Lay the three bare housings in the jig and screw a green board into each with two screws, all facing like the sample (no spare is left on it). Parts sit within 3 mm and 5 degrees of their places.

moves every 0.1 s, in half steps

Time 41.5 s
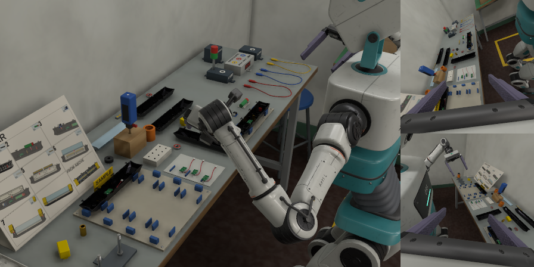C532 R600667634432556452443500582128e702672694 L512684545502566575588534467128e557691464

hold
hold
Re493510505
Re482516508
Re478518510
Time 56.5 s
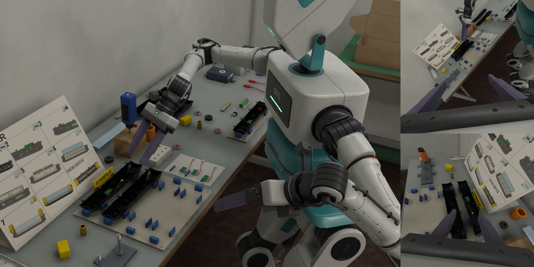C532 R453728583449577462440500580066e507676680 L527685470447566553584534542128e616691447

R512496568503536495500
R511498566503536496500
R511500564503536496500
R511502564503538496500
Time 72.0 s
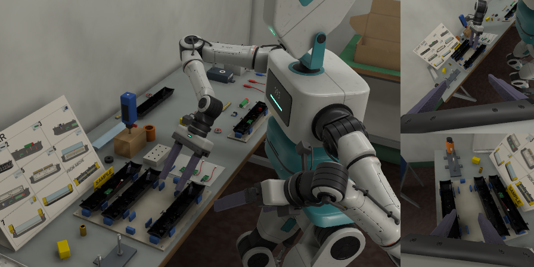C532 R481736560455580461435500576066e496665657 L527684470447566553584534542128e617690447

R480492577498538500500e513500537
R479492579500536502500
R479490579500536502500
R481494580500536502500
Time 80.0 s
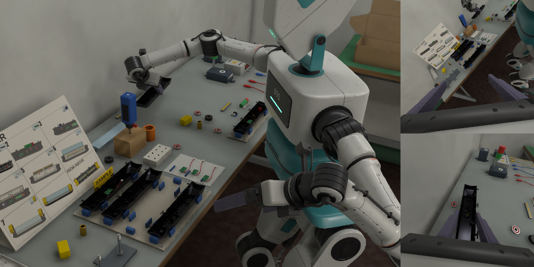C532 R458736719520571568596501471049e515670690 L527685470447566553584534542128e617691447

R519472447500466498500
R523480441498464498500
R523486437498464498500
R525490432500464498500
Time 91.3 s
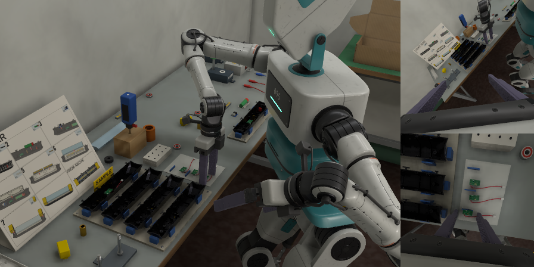C532 R512752588498600496546505589056e497660660 L527684470447566553584534542128e617691447

R500500500500500500495
hold
R500500500500500500495
hold
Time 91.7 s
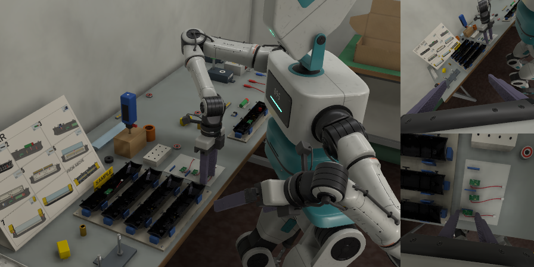C532 R512752588498600496546505589046e497660660 L527684470447566553584534542128e617691447

R500500500500500500495
hold
R500500500500500500497
hold
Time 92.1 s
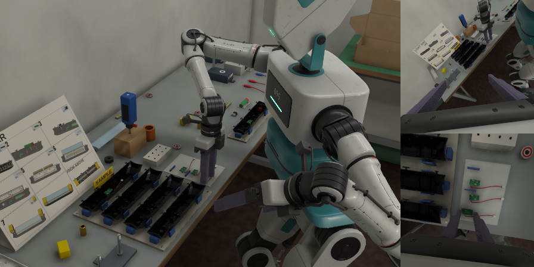C532 R512752588498600496546505589038e497660660 L527684470447566553584534542128e617691447

R500500500500500500497
hold
R500500500500500500497
hold
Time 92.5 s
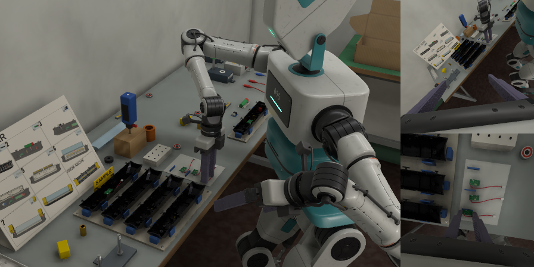C532 R512752588498600496546505589032e497660660 L527684470447566553584534542128e617691447

R500500500500500500497
hold
R500500500500500500497
hold
R500500500500500500497
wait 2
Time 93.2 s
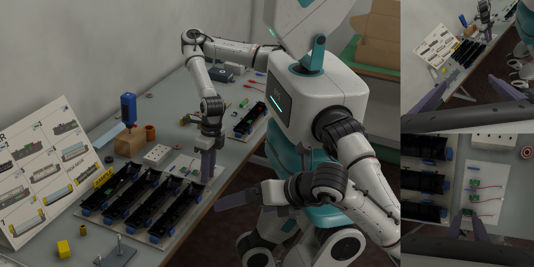C532 R512752588498600496546505589028e497660660 L527684470447566553584534542128e617691447

R500478500
R500456498
R497442495
R494440489
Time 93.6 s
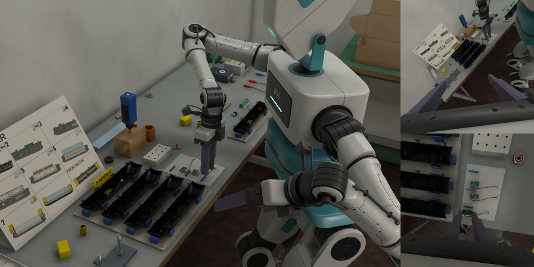C532 R511743587497600495546505589028e498656661 L527684470447566553584534542128e617691447

R485440466502500498500
R474444441
R465458423502498498500e487478426
R461474414e489484418
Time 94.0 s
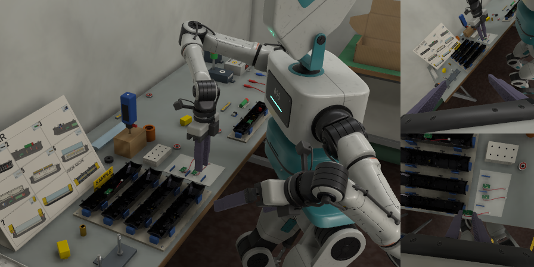C532 R505732573499600497545503589028e496650651 L527684470447566553584534542128e617691447

R462486410502500498500
R459490412
R460496410
R460500410500500500500
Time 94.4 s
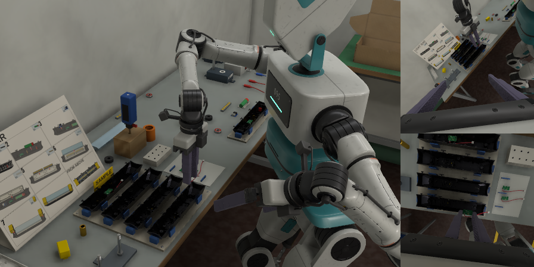C532 R496730554500600499545501589028e495651631 L527684470447566553584534542128e617691447

R457506411
R460514416
R469524434500500502500
R478532457
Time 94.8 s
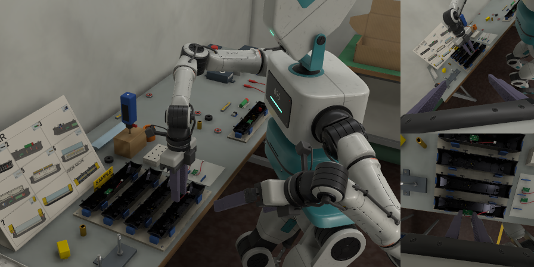C532 R489734537501600500545500589028e497655612 L527685470447566553584534542128e617691447

R488522481500500502500
R495508495
hold
hold
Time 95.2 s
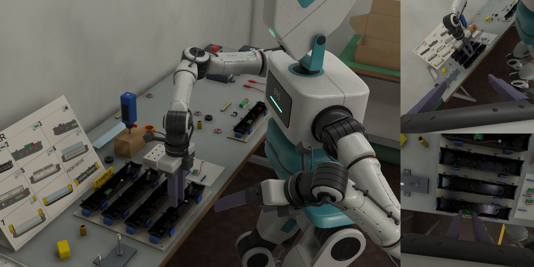C532 R488736536500600500545500589028e498657609 L527684470447566553584534542128e617691447

hold
hold
hold
hold
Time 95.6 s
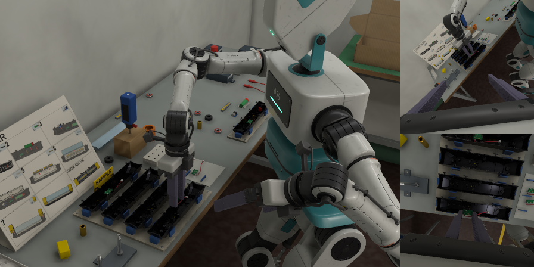C532 R488736536500600500545500589028e498657610 L527684470447566553584534542128e617691447

hold
hold
R500520500
R500540500
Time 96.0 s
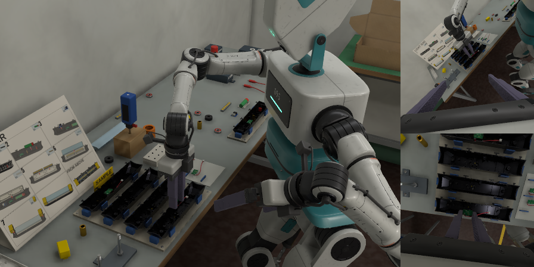C532 R488739536500600500545500589028e498658609 L527684470447566553584534542128e617691447

R500546498
R500542498
R500534500
R500522500
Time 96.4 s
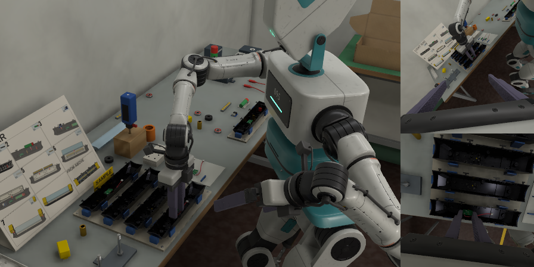C532 R488747536500600500545500589028e498663608 L527684470447566553584534542128e617691447

R500518500
R500514500
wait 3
R500500500500500500506
hold
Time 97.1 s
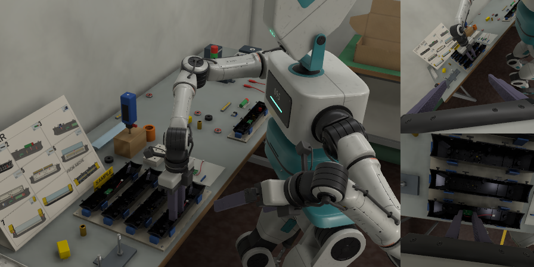C532 R488749536500600500545500589028e498664608 L527684470447566553584534542128e617691447

hold
hold
hold
hold
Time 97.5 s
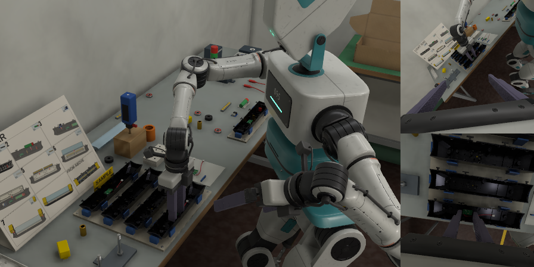C532 R488749536500600500545500589034e498664608 L527684470447566553584534542128e617691447

hold
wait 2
R500482500
R502464502
R505458517500498500500
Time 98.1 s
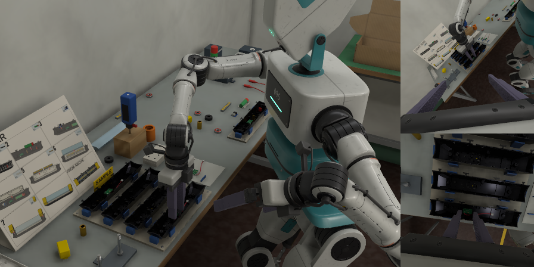C532 R488746536500600500545500589034e498662609 L527684470447566553584534542128e617691447

R509462537
R512472562498496500500
R517482583
R521490596500496500500
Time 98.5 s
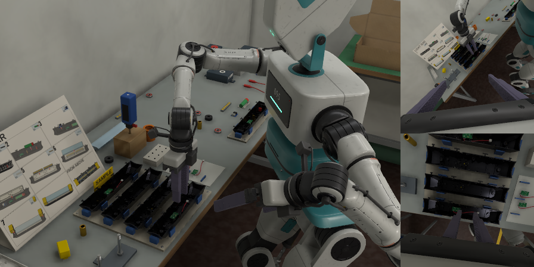C532 R490739546499600499543501590034e495657623 L527685470447566553584534542128e617691447

R520494598500496500500
R521500596500496500500
R521502596500496500500
R523504597500496500500e513490595
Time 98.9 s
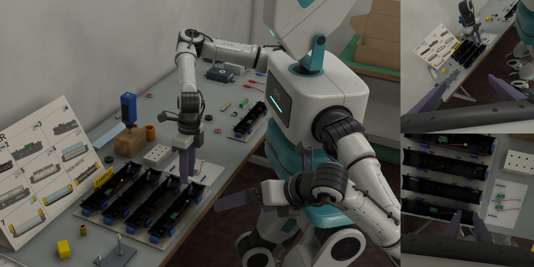C532 R495738570498600497540503591034e495654645 L527684470447566553584534542128e617691447

R521508596500496500500e519494594
R521512594500496498500e524502597
R520518590500496498500e528510588
R516526571500496500500e525514565
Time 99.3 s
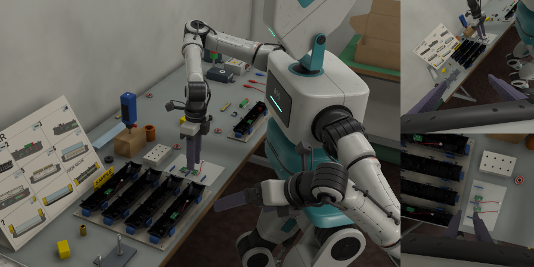C532 R500740590498600496537504593034e500654666 L527684470447566553584534542128e617691447

R511530545500496500500
R504520521
R501508506
hold
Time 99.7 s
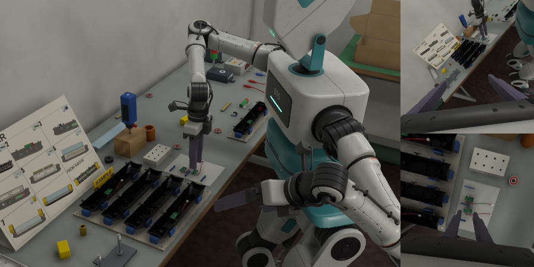C532 R501745597498600495536505593034e503657672 L527684470447566553584534542128e617691447

R500500500
hold
hold
hold
R498518500500498500503
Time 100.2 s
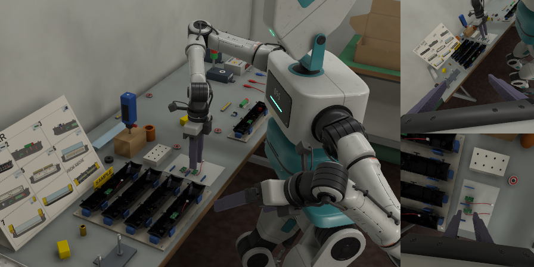C532 R501745596498600496536505593034e502657672 L527684470447566553584534542128e617691447

R498536500
R500538502500498500500
R500528500
R500514500
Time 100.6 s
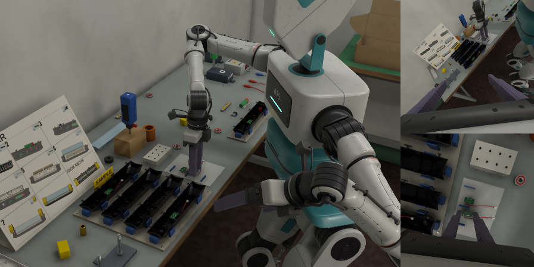C532 R501752597499600496534504594037e501661671 L527684470447566553584534542128e617691447

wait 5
R500500500500500500497
hold
hold
hold
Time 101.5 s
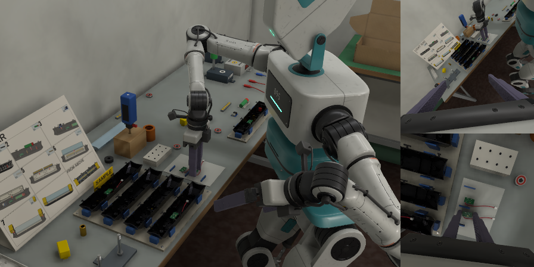C532 R501752597498600496534505594034e501661671 L527684470447566553584534542128e617691447

R500500500500500500497
hold
R500500500500500500497
hold
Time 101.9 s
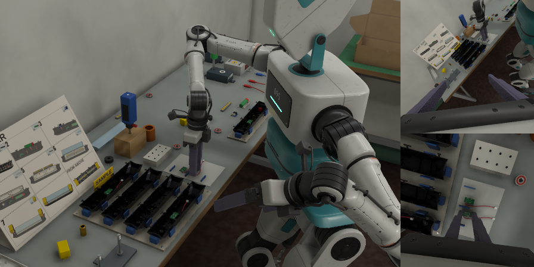C532 R501752597498600496534505594029e501661671 L527684470447566553584534542128e617691447

R500500500500500500497
hold
R500500500500500500497
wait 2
R500478500
R500454498
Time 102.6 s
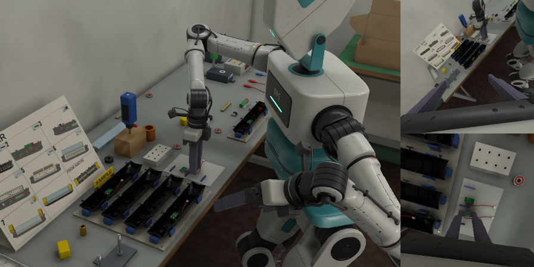C532 R501751597499600496534504594029e502660671 L527684470447566553584534542128e617691447

R497440495500502500500
R491436486e502464492
R475438462502504498500e489462465
R460446438502506498500e479470436
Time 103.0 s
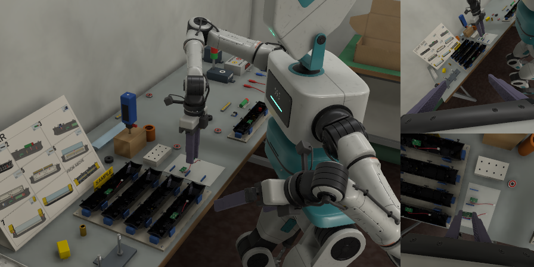C532 R497735591499600496537504593029e502653668 L527684470447566553584534542128e617691447

R453462423502506498500
R448476416502504500500
R447486413502504500500
R445492413500504500500
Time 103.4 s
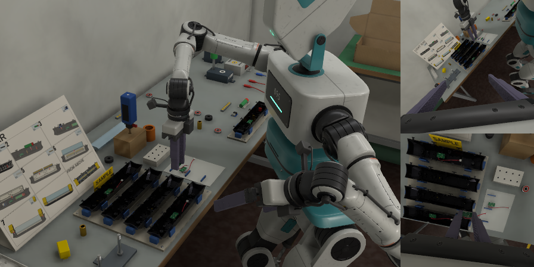C532 R486730572500600499540501592029e496650649 L527684470447566553584534542128e617691447

R445498413500504500500
R445502413500504500500
R447506413500506502500
R447514419502506502500
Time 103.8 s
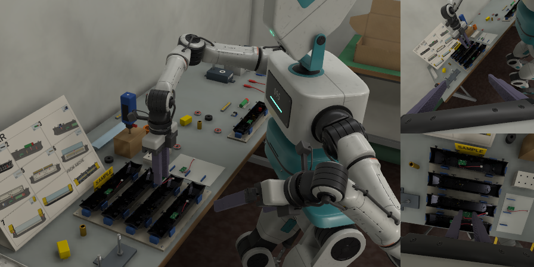C532 R475731556501600499543500590029e495653628 L527684470447566553584534542128e617691447

R458524436
R470532457500502502500
R484524480500502502500
R493508494500502502500
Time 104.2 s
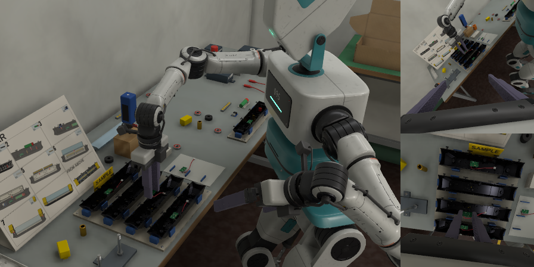C532 R469736545501600500545499589029e497659614 L527685470447566553584534542128e617691447

hold
R498500502
hold
hold
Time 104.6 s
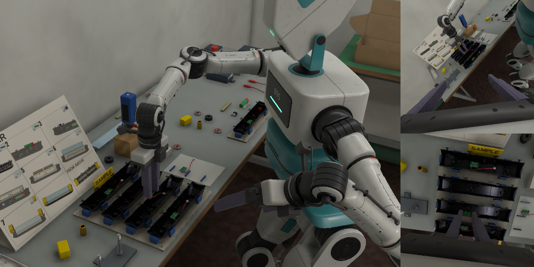C532 R468736545500600500545500589029e496659614 L527684470447566553584534542128e617691447

hold
hold
hold
hold
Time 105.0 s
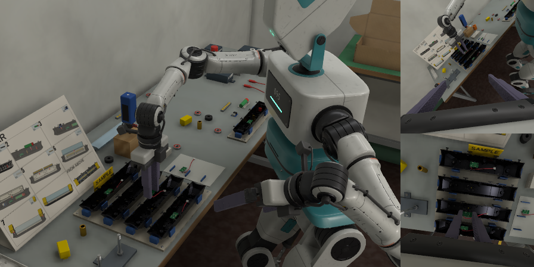C532 R468736545500600500545500589029e496659614 L527684470447566553584534542128e617691447

R500520500
R500538502
R500546502
R500542502
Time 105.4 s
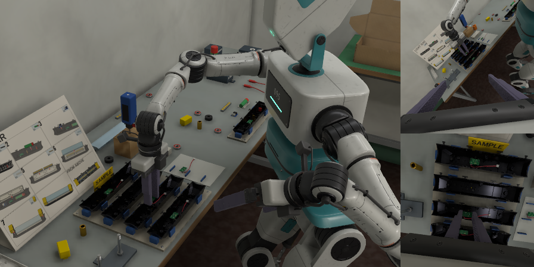C532 R468744546500600500545500589029e496662614 L527684470447566553584534542128e617691447

R500532500
R500522500
R500514500
R500510498
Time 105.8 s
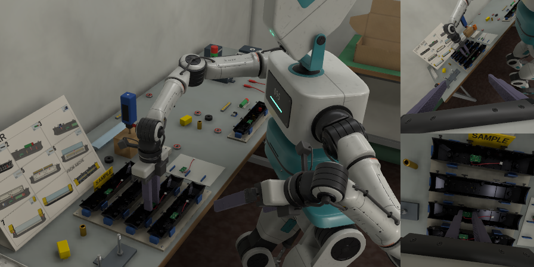C532 R468748546500600500545500589029e496665614 L527684470447566553584534542128e617691447

R500506498
hold
hold
R500500500500500500506
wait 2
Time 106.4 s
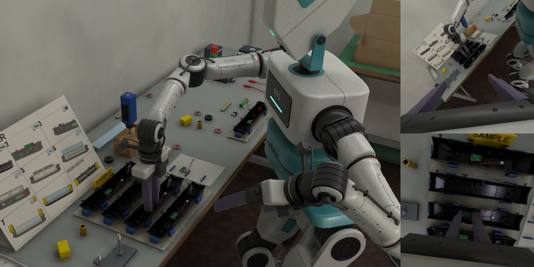C532 R468749546500600500545500589029e496666613 L527684470447566553584534542128e617691447

hold
hold
hold
R500494500
R500490500
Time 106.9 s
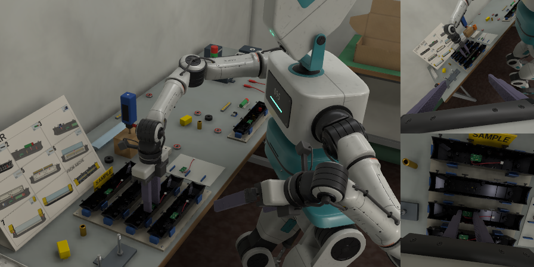C532 R469748545500600500545500589035e496665613 L527684470447566553584534542128e617691447

R500488500
R500490500
R500494500
hold
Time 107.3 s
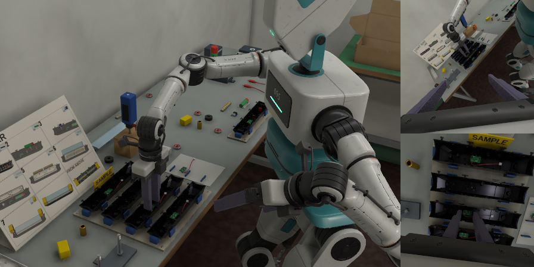C532 R469747545500600500545500589035e496664614 L527684470447566553584534542128e617691447

hold
R500500502500500500497
hold
hold
hold
